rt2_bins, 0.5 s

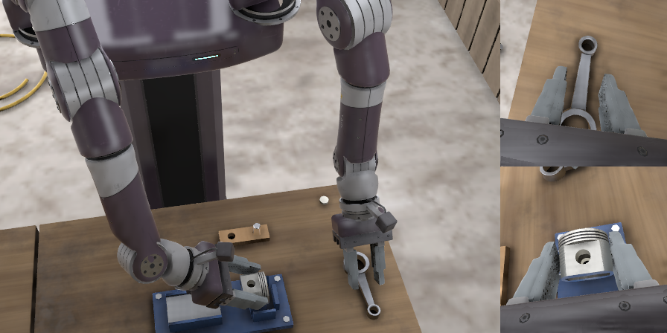R 471 102 70, -1 78 -63, 100 1 -1, 55. L 471 307 36, 60 3 -80, 4 -100 0, 38. Base. Camera 1012 3 1052, -63 11 -77, 17 99 0

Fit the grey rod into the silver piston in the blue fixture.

0 126 131 111 127 127 128 132 131 128 117 128 128 128 238 128 128 128
